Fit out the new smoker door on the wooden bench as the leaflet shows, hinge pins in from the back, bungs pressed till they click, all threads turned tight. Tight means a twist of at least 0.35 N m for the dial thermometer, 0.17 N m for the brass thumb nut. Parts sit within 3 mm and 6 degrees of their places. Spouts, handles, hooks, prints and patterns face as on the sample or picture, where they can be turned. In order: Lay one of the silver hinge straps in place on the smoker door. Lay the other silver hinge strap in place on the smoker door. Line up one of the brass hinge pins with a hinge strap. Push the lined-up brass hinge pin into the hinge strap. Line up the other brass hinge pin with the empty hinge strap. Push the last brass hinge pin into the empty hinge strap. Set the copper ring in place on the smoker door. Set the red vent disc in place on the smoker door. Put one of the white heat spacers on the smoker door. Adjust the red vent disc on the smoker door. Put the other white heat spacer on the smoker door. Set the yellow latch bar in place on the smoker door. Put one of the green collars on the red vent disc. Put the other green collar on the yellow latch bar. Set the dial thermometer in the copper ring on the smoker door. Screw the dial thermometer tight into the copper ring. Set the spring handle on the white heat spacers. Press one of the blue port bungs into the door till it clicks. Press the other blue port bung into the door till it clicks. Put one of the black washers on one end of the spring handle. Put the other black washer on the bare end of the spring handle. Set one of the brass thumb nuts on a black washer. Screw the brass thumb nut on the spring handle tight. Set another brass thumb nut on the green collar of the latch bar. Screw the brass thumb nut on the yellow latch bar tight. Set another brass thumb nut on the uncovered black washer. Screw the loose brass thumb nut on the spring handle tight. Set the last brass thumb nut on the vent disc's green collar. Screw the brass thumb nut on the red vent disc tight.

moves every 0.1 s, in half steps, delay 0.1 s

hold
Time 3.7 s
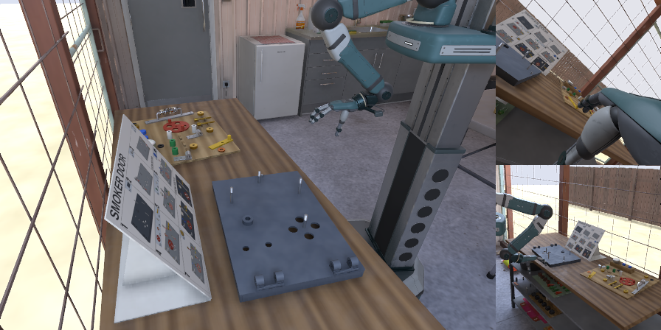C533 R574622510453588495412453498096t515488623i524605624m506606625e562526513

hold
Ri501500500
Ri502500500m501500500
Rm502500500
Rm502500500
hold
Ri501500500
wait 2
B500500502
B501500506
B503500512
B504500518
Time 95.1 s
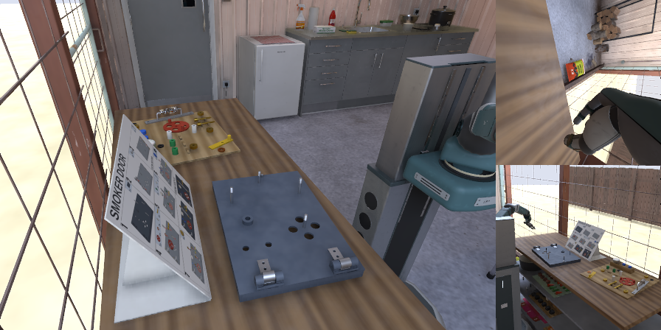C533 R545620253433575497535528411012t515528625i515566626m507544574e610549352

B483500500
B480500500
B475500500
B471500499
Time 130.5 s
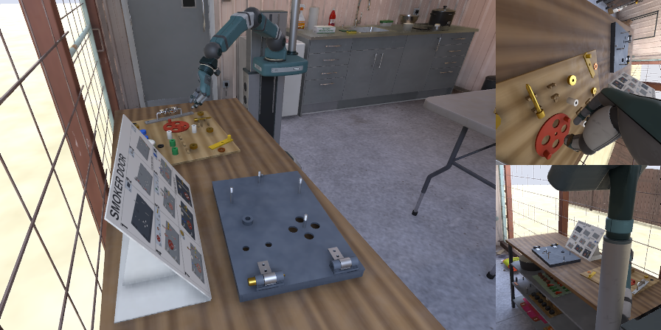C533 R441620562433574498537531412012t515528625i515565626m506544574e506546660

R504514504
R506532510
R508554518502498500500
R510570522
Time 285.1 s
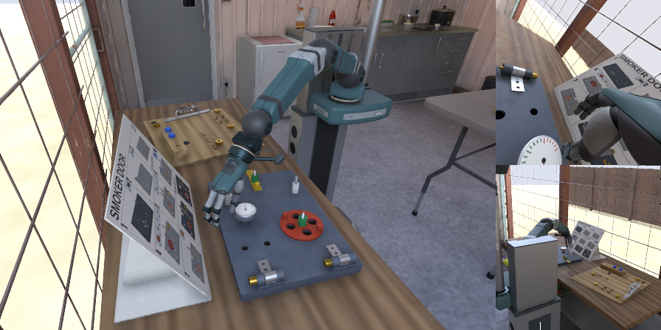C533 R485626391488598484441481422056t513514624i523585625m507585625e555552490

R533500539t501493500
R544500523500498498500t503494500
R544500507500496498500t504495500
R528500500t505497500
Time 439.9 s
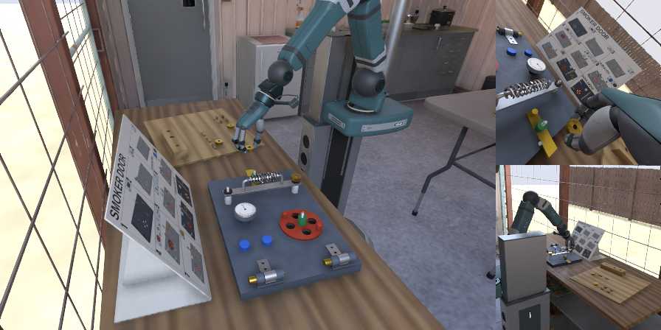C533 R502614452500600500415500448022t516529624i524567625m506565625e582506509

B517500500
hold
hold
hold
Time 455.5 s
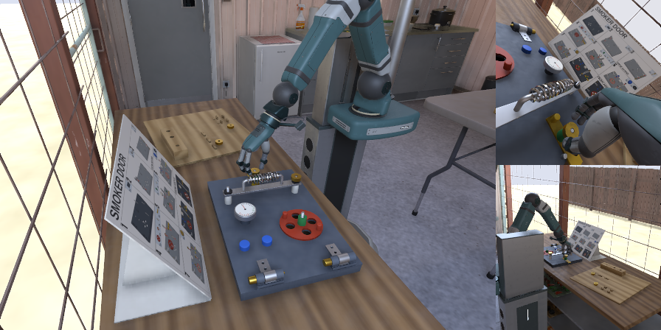C533 R505628444500600500416500445033t516523624i524570625m507571625e578511495

R483500454
R465500467
R454500495500504500500t499503499
R454500519500508500500
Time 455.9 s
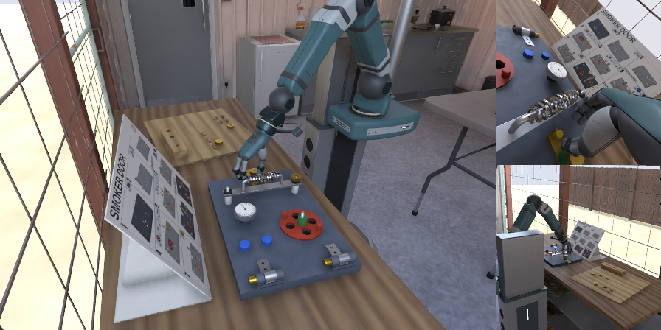C533 R501629435500600500418501443035t517521625i524570625m507571625e574514491

R471500540500510500500t496501500
R491500548498510500500
R517500544t499498501
R537500533
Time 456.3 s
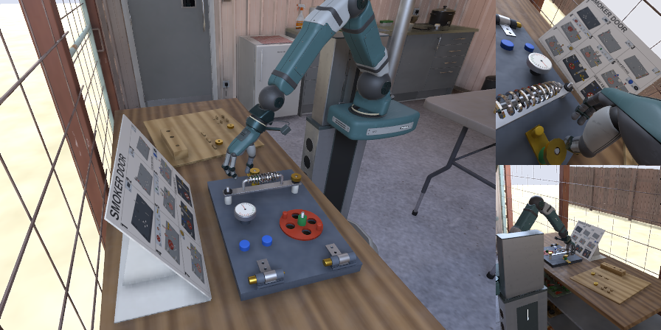C533 R495629442501600500414500449030t515526624i524570625m507571625e572515493

R546500507500496500500t500497500
R546502483500492500500t502495500
R529500462500490500500t503497500
R509500450502490500500t504499500
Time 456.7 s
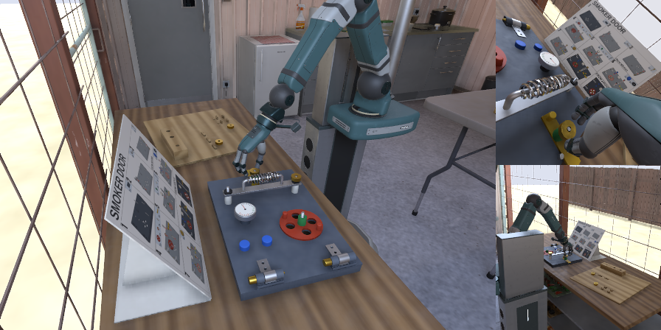C533 R504629444500600500415500447034t512522624i524570625m507571625e577512495

R485500454500494500500t503502500
R465500467
R456500493500504500500t500503500
R456498517500508500500t498504500
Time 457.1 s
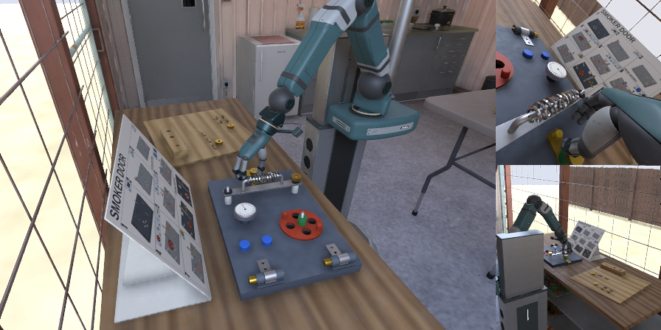C533 R501629435500600500418500443036t518520624i524570625m507571625e574514491

R471500540500510500500
R487498550500510500500t496501500
R495486540t496498500
R502474522500502502500t498498500
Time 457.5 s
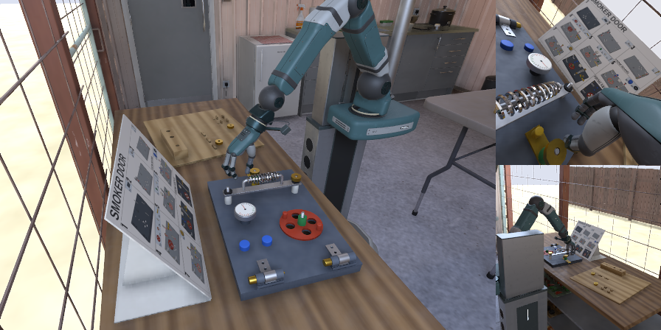C533 R495628442501600500414501449030t516526624i524570625m507571625e572515493

R540482507500496500500t500498500
R574490495500492500500
R558496495500494500500
hold
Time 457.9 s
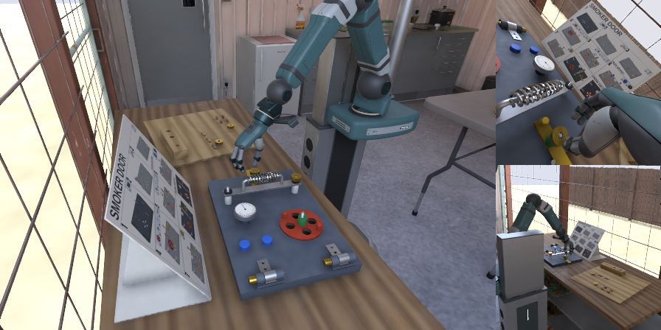C533 R503625444500600500415500447033t515523624i524570625m507571625e578510496

hold
hold
hold
hold
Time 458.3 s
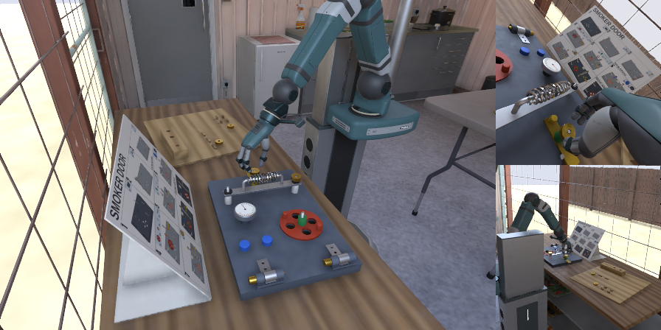C533 R505625444500600500416500446033t515523624i524570625m507571625e580510497

R504510496516470516500
R508518494529440535500t500501500i500501500
R510522494535430541500t500505499i500499500m500498499
R510524496535436539500t500504500i500496500m500496500
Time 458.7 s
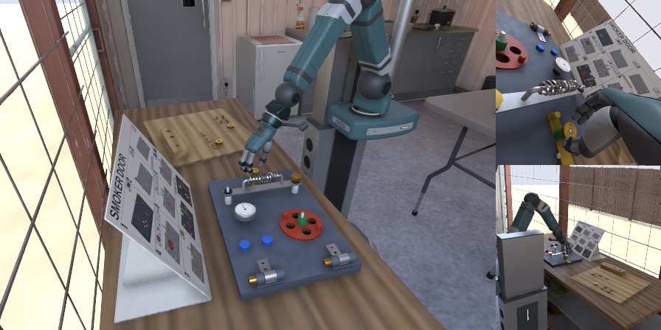C533 R505626444486599509430497428033t515523624i524571625m507571625e579510496

R506516498522462524500t500504500m500496500
R502504498506488508500t500498500i500496500m500496500
Rt500498500i500496500m500496500
R500500498500500500500i500496500m500496500
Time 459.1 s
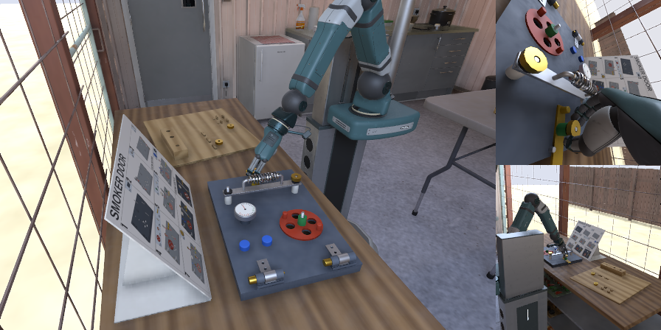C533 R506629444464592518455500410027t515525624i524566625m507566625e579511494

Ri500498500m500499500
Rt501511498i499496499m500496499
Rt502522494i499492497m499492496
Rt502528490i498487495m499488494
Rt502527491m499488495
Rt502528490i498486495m499486494
Ri498486496
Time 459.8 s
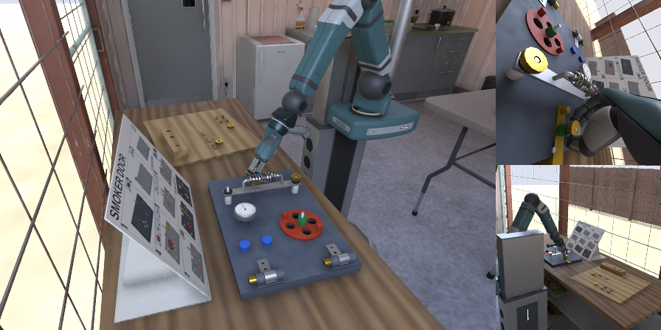C533 R506629444464592518456500410021t516527624i524563625m506564625e579511494

R498498500498502498500t502529489
R496498500492516488500i498486495m500486494
R494498500486532476500t502530489
R492498502482540474500
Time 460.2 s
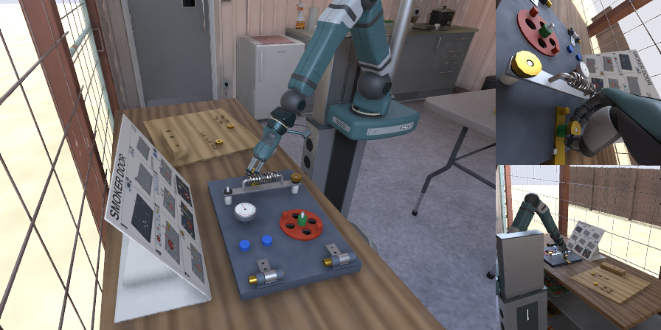C533 R506629444472594517448500415021t514527624i524562625m506564624e579511494

R492498504480540476500t504530489
R494498504480540478500
R494500506478540480500
R496500506478540484500
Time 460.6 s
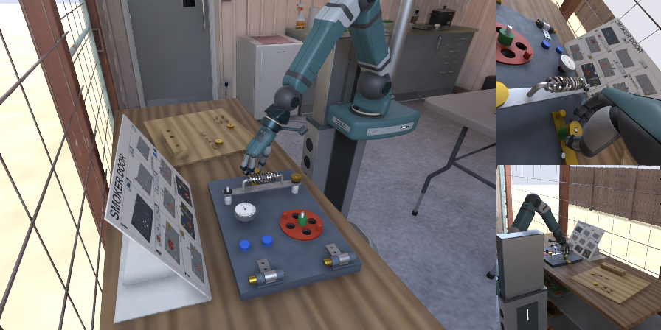C533 R505629444496600506422500437021t513527624i524561624m506564624e577511495

R496500506476540486500t506530489i497488496
R496500508476540486500
R498500508474540488500t509530489m499485494
R498502510472540490500
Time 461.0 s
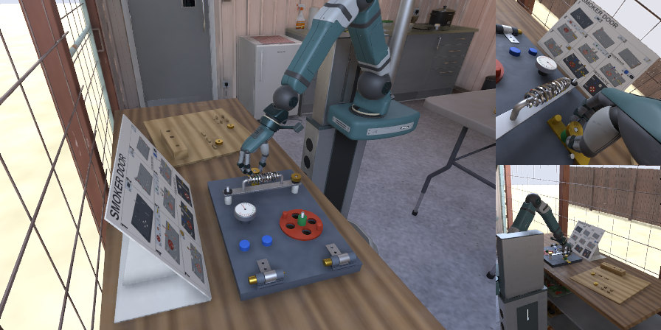C533 R505629444504599490409500459021t511527624i524561625m506564624e577511495

R500502510470540489500
R500502510468540491500
R502504510468538493500
R502504510480524496500
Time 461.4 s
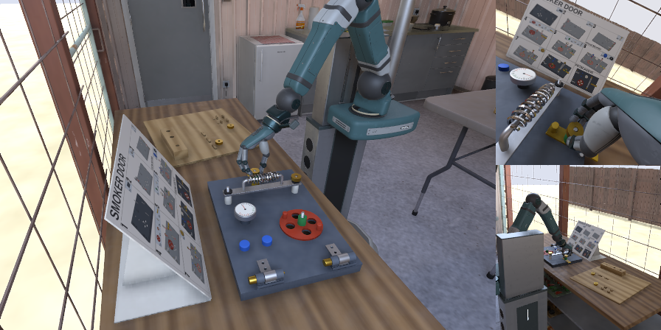C533 R505629444503593463400500491021t510528623i524562625m506566624e577511497

Rt512530489m500483494
R500502506498502500500
hold
Rt513530488i497486494
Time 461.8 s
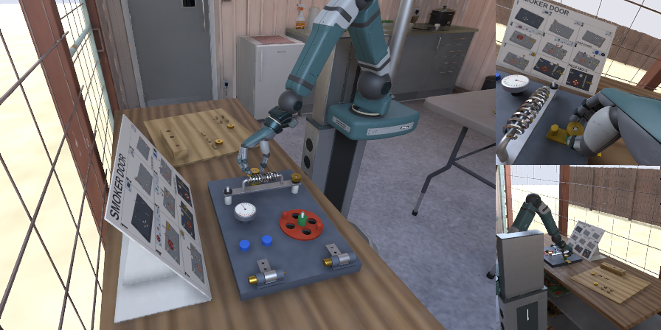C533 R505629444502592460400500494021t510528623i524562625m506566625e577511497

R500500500500500500500
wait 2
Rt514530488m499482493
Rt512526491i497488495m499485494
R500500504t505511497i499495498m499493498
R500502506t499499500i500501500m500501500
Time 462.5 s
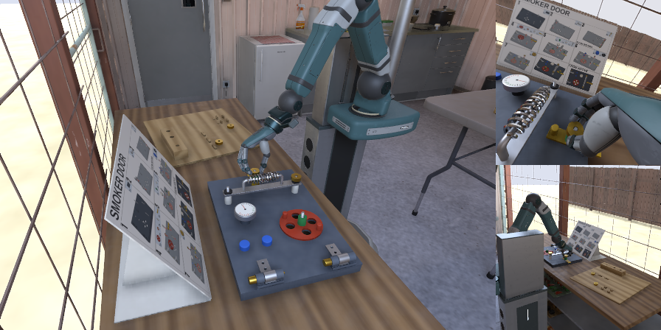C533 R505629444502592461400499494021t511528623i525562625m506566625e577511497

R498502506498504498500t500497500i500502500m500502500
Rt500496500i499504500m501504500
R500502502
R500500500500500500500t500498500m500501500
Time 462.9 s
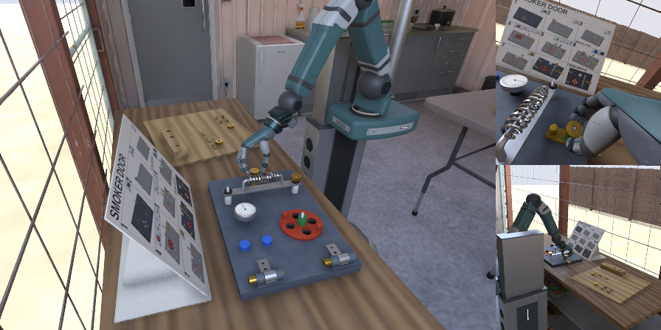C533 R505629445502592460400500495028t511525623i524566625m507569625e577511497

Rm500499500
Rt502500500i500502500
Rt503500501
Rt503500501i500502500
hold
Rt502501500
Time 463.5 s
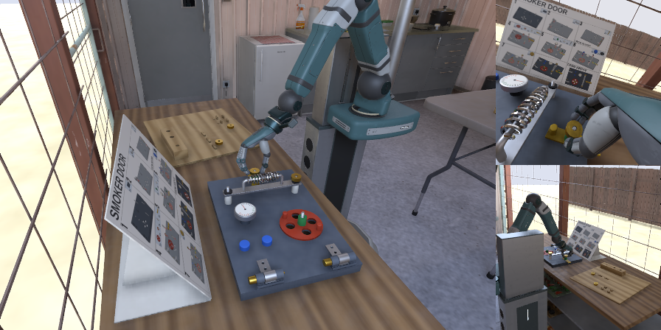C533 R505629445502592460400500495031t514523624i524569625m507569625e577511497

hold
R500486500
R500468500t500497500i500503500m500503500
R498448508502500500500t500497500
R494434518
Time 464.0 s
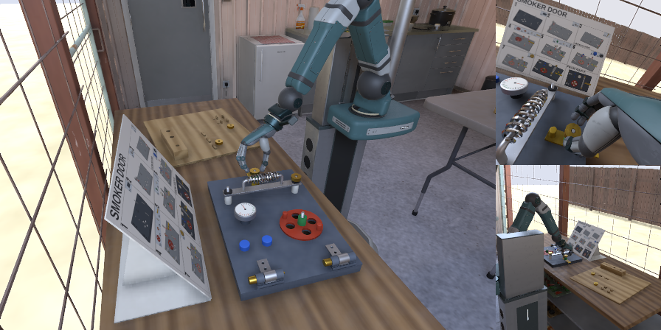C533 R505625445502592460400500495033t515523624i524571625m507571625e581508499

R485438542504504500500
R475452566508508500500
R469472583508512500500
R464490593508514500500
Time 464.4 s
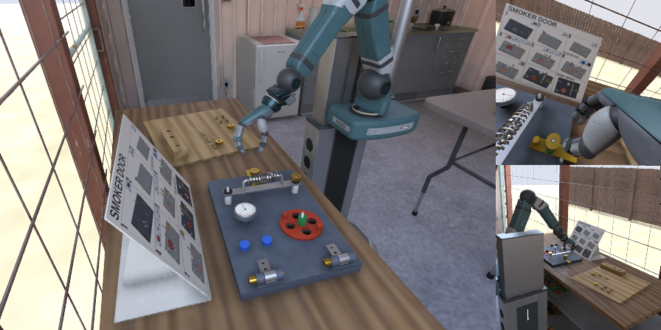C533 R502613453501593463400500498036t515521624i524572625m507572625e587504505

R464498599508514500500
R462500601508514500500
R462502601508514500500
R462504601508514498500
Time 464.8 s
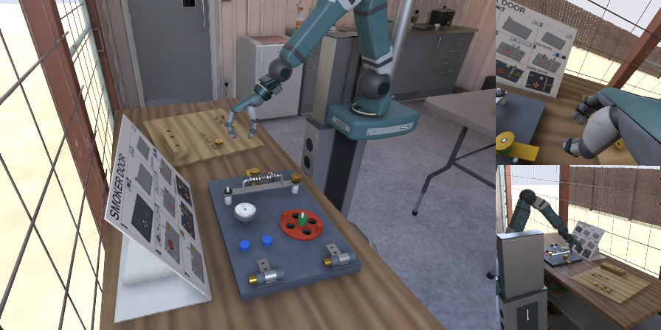C533 R493612477497595469401500510036t515521624i524572625m507572625e586504512

R464510601506516498500
R464518599506516500500
R464528597506516500500
R466536595504516498500
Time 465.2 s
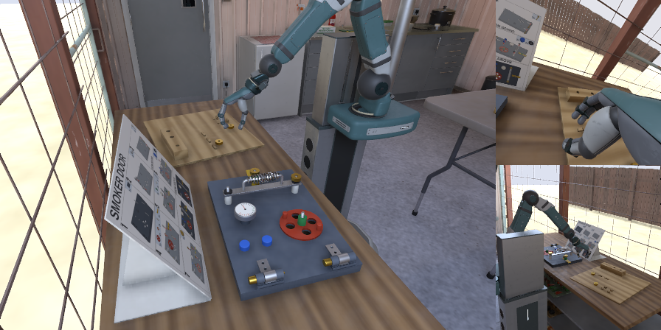C533 R485615498494596474402500522036t515521624i524572625m507572625e580506516

R470542588502516500500
R475544576502514500500
R481534556502510500500
R489522536
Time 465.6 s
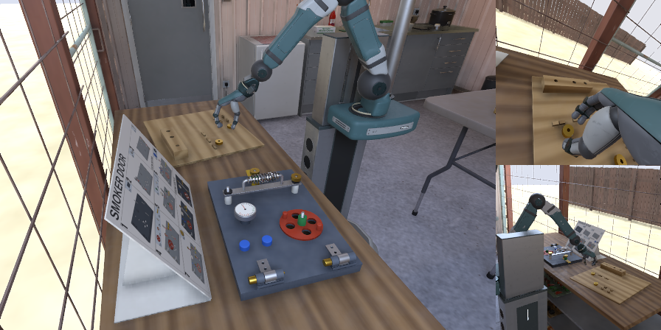C533 R479624515493597476406501533036t515521624i524572625m507572625e572510521

R496512520
R498504508500502500500
R500500502
hold
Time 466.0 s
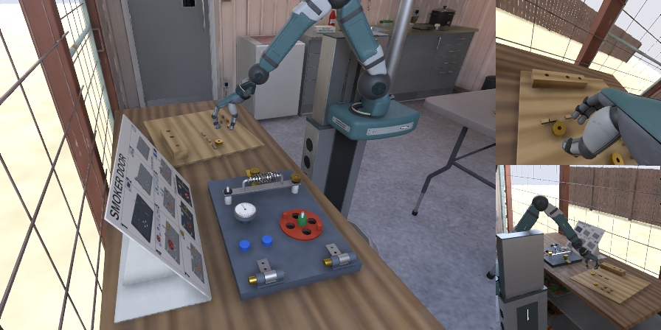C533 R478626518492597477406500535036t515521624i524572625m507572625e570511521

hold
hold
R490516494500498500500
R480534486500496500500
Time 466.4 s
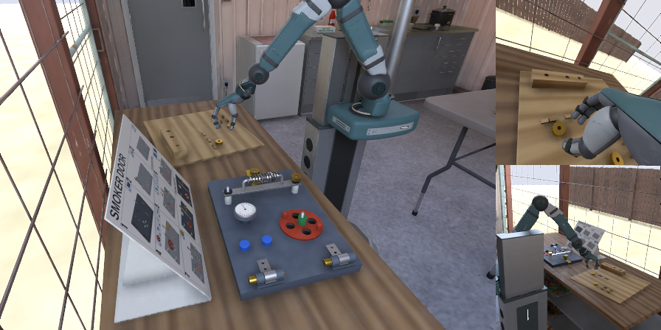C533 R477627518492597477406500534036t515521624i524572625m507572625e569512521

R476550482500496500500
R476558482500496500500
R486546490
R494528496
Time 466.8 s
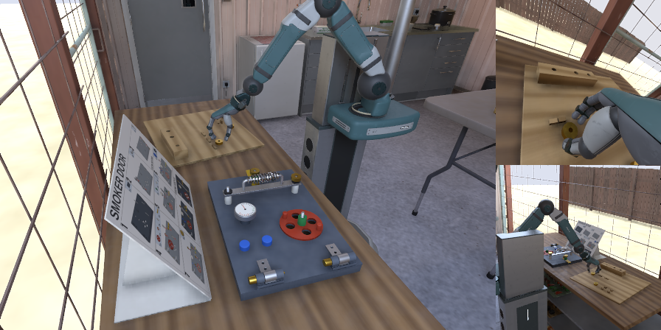C533 R473638514493597477405501532036t515521624i524572625m507572625e561517520

R500514498
R502504500
hold
Rt501505500i500495500m500496500
hold
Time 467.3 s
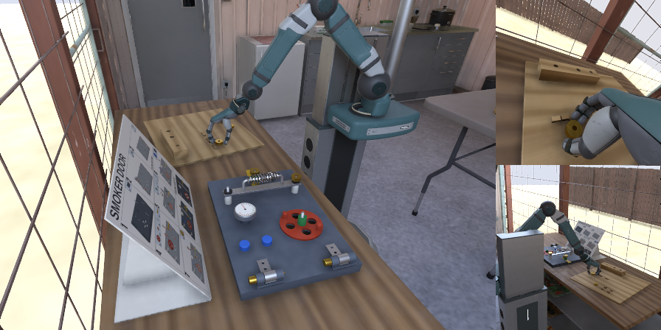C533 R473640514493597477405500532036t515521624i524572625m507572625e559520520

Rt500505500i500495500m500496500
Rt500504500i500495500m500496500
Rt500504500i500495500m500496500
Rt500499500i499500500m500496500
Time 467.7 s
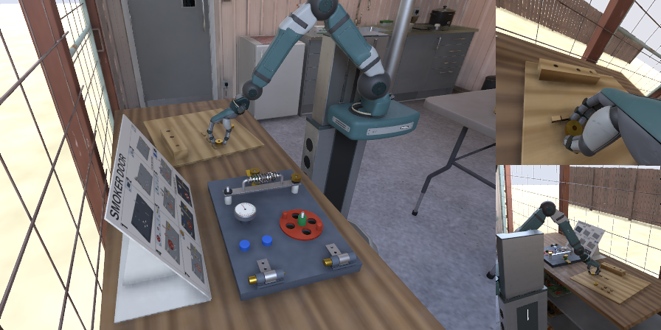C533 R473640514493597477405501532026t515526624i524566626m507567625e559520520

Rt500503499i499498499m499500500
Rt501508498i499496499m499499499
Rt501513497i499494499m500497499
Rm500496498
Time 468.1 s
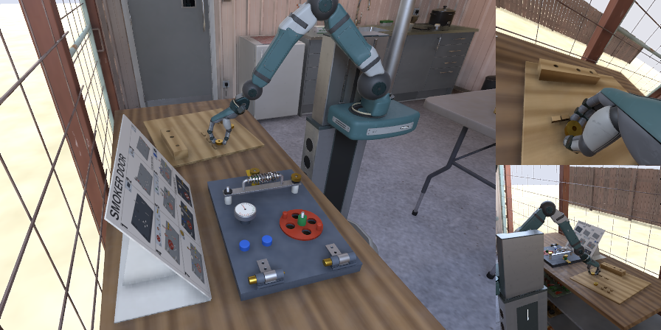C533 R473640514493597477405501532025t515526624i524566625m506566625e559520520

Ri499493498m500495498
hold
Rm500496499
Rt501511497
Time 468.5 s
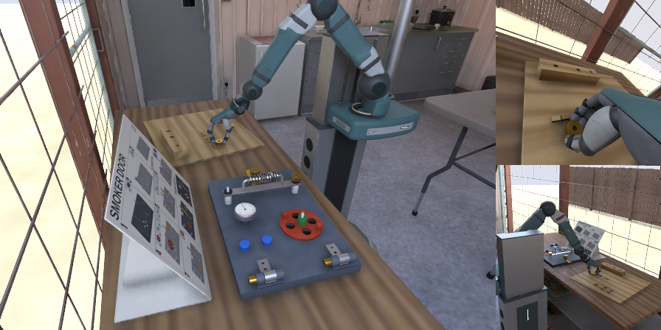C533 R473640514493597477405501532023t515527624i524565626m506566624e559520520

hold
hold
R500490500
R500476498
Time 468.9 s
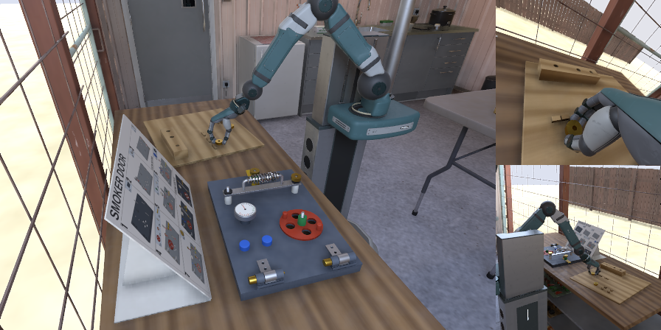C533 R473640514493597477405501532023t515527624i524565625m506566625e559520520

R500450494
R500426490500498502500
R504410482500496500500
R505404468500494500500
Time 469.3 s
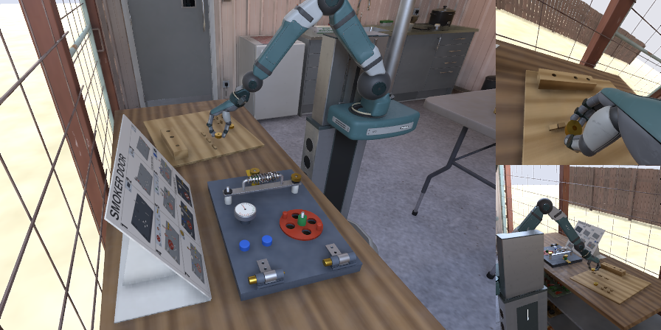C533 R473627513492597477405500531023t515528624i524565625m506566625e568512519

R507420444500488500500
R509444420500484500500
R512470404500482500500
R512488396500480500500
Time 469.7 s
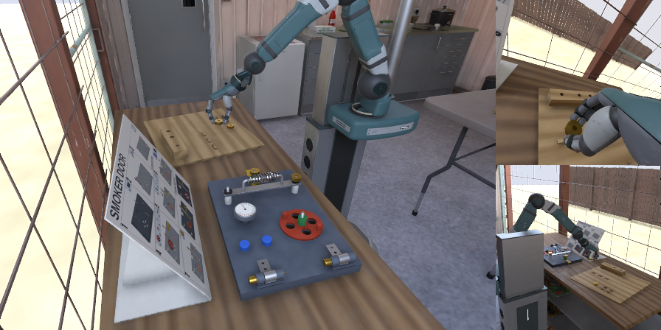C533 R475613502494597476403500523023t515528624i524565625m506566625e575508516

R514498392500478500500
R514500390500478500500
R514500390500478500500
R516500390498480500500
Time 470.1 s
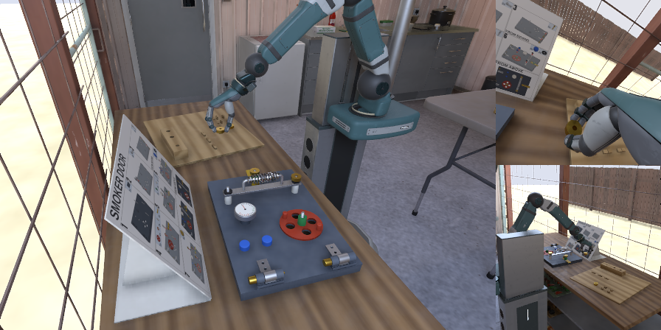C533 R477611479498597476400500507023t515528624i524565625m506566625e576508510

R516500388498480500500
R516500388500480500500
R516504390500480500500
R516506392498482500500
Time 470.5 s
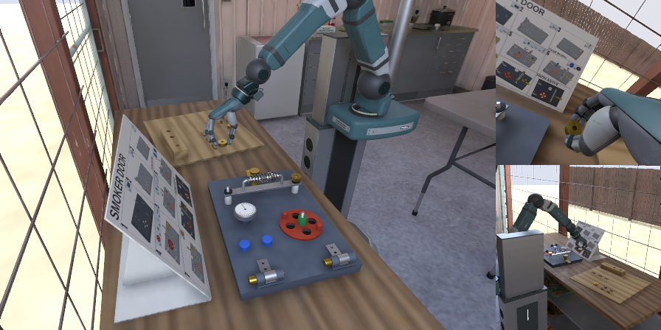C533 R481612453503597476401500489023t515528624i524565625m506566625e574512500

R516512392498482500500
R516518394500482500500
R514522402500484500500
R511522416498486500500
